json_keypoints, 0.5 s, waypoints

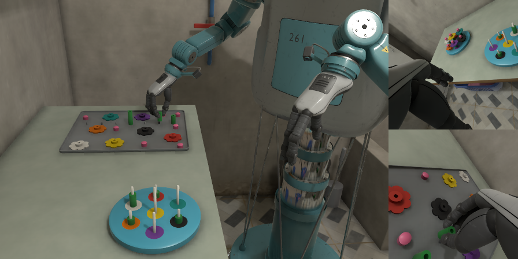R 250 -447 830, 0 0 -100, 96 -26 0, 7, tips 15 35 124, 24 57 125, 6 57 126. L 388 132 991, 0 0 -100, -100 0 0, 96, tips 15 12 123, 21 -106 124, 4 -106 125. Base. Camera 931 357 1290, -65 -61 -44, -69 72 2
{"right": {"points": [250.1, -446.6, 949.8, 237.4, -443.1, 829.8, 263.4, -450.2, 829.9], "thumb": [15.0, 34.9, 124.3], "index": [23.8, 56.9, 125.1], "middle": [6.4, 56.8, 125.7]}, "left": {"points": [387.9, 131.6, 1110.6, 329.8, 131.6, 990.7, 445.8, 131.7, 990.6], "thumb": [15.2, 12.0, 123.1], "index": [21.2, -105.7, 124.2], "middle": [4.1, -106.2, 125.3]}, "base": [0.0, 0.0, 0.000]}

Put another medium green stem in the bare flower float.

{"right": {"points": [316.1, -354.6, 979.4, 306.8, -353.1, 859.4, 326.7, -355.0, 859.5], "thumb": [16.1, 46.9, 120.3], "index": [22.8, 50.3, 123.1], "middle": [6.0, 51.8, 123.4]}, "left": {"points": [388.7, 131.3, 1110.0, 330.5, 131.2, 990.1, 446.5, 131.4, 989.9]}, "base": [0.0, -0.1, 0.000]}
